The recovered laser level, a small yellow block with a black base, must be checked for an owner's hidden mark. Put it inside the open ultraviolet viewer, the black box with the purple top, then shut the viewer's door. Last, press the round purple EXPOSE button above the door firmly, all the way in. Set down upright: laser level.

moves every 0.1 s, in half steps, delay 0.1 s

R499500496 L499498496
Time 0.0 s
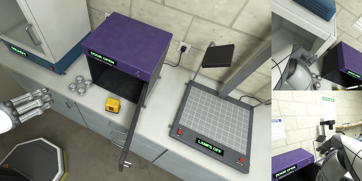C557 R431603305513563576593465513104t509490633i525612635m507613635r489613631e358559326 L338603398582551473491465407104t509510633i525388635m506387635r489387631e231613423

R505504503
R517512514501502502500
R533528528499506504500
R548542542498510507500
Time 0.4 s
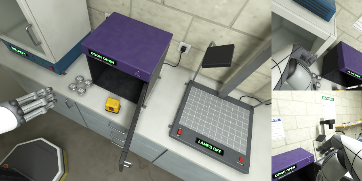C557 R434605307513563576593466512104t509490633i525612635m507613635r489613631e360560327 L338603398582551473491465407104t509510633i525388635m506387635r489387631e231613423

R559554551498512509500
R562560555498512509500
R559566551498512509500
R556570550500512508500
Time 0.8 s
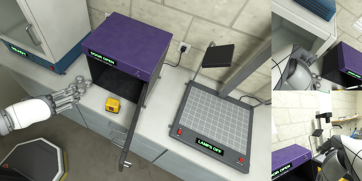C557 R447618319515566574596473505104t509490633i525612635m507613635r489613631e368568339 L339603399582551473491465407104t509510633i525388635m506387635r489387631e231613423

R553574547500514508500e529556556
R551578545498514509500e525558555
R546582545498512509500e524564553
R544586543498512509500e523568551
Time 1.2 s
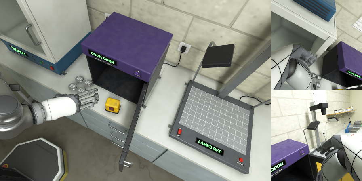C557 R458635329517567572598480496104t509490633i525612635m507613635r489613631e375579350 L338603398582551473491465407104t509510633i525388635m506387635r489387631e231613423

R539588541498512509500e522568548
R535590535498512507500e521566544
R532596530498512507500
R527598529498512507500
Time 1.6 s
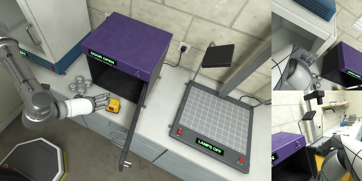C557 R467655338518569570598486488104t509490633i525612635m507613635r489613631e381593360 L339603398582551473491465407104t509510633i525388635m506387635r489387631e231613423

R522598527500510506500
R517600524500510508500e515572531
R516602520498510507500e514568525
R513602517498510507500e511570524
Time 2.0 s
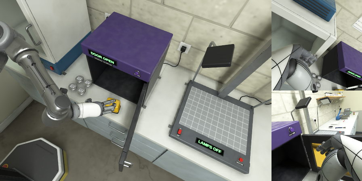C557 R472677344519570569598492481104t509490633i525612635m507613635r489613631e386608367 L339603398582551473491465407104t509510633i525388635m506387635r489387631e231613423

R509604516500510506500e509576524
R507604517500508506500e507574523
R508600514498508507500e507570517
R508594512498508507500e506566513
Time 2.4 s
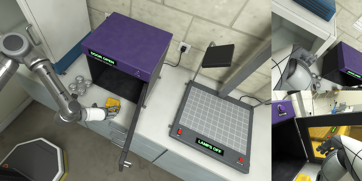C557 R475700348520572567597497475104t509490633i525612635m507613635r489613631e389624371 L338603398582551473491465407104t509510633i525388635m506387635r489387631e231613423

R505578511499506504500e505554509
R502554508499504502500
R501530502
R500510500500502500500
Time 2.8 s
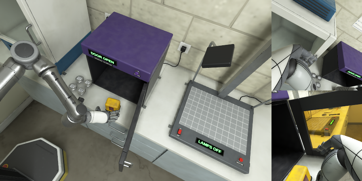C557 R476716351520573565596500471104t509490633i525612635m507613635r489613631e391635373 L339603398581551473491465407104t509510633i525388635m506387635r489387631e231613423

hold
hold
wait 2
R499496496
hold
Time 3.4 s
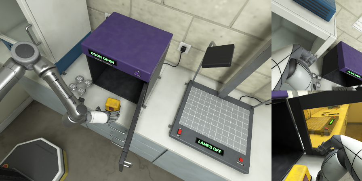C557 R476716351520573565596500470104t509490633i525612635m507613635r489613631e391637373 L338603398582551473491465407104t509510633i525388635m506387635r489387631e231613423

R499496496
hold
hold
R498500499
R498510509502498499500
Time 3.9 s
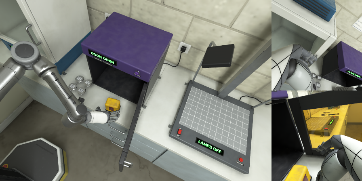C557 R476716350520573565596500470104t509490633i525612635m507613635r489613631e391636373 L338603398582551473491465407104t509510633i525388635m506387635r489387631e231613423

R502522520506498498500
R504536536508496498500
R505546546510496497500
R505546546508496498500e499534502
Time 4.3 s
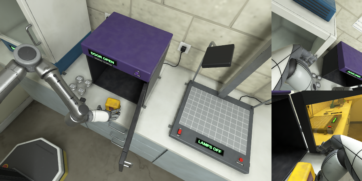C557 R477722357519570569596500473104t509490633i525612635m507613635r489613631e390641374 L338603398582551473491465407104t509510633i525388635m506387635r489387631e231613423

R508542541e499530502
R509538539502500499500e495528506
R507536538502500499500e494524502
R506530534e494522502
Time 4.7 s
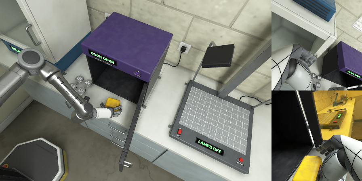C557 R479731366519568571597500474104t509490633i525612635m507613635r489613631e389648375 L339603398582551473491465407104t509510633i525388635m506387635r489387631e231612423

R505522526
R502512514
R501504502
hold
